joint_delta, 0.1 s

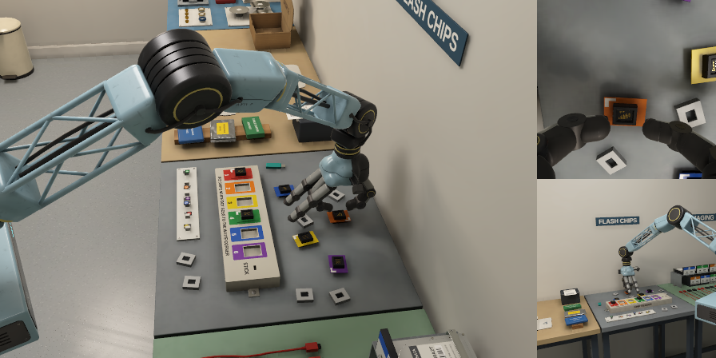R joints 15 58 25 70 -25 57 -146, 894 -21 38, 0 0 -100, -94 35 1, 33, tips 0 -29 158, 30 125 157, 0 27 160, -30 125 157. Torso joints 512. Camera 258 -768 899, 39 68 -62, 87 -49 1

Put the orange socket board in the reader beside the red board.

R499510498499497491501495t500503499i500500500m500497500r500500500
